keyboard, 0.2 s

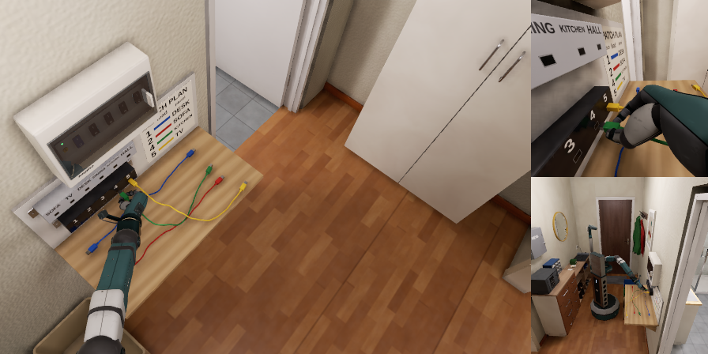R -336 1258 591, -58 63 51, 65 -2 76, 4, tips 17 32 124, 16 58 126, 7 45 62. Base. Camera 1373, 9 87 48, 99 -11 0

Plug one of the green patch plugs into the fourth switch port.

> a2 f1 w1 q1 x4
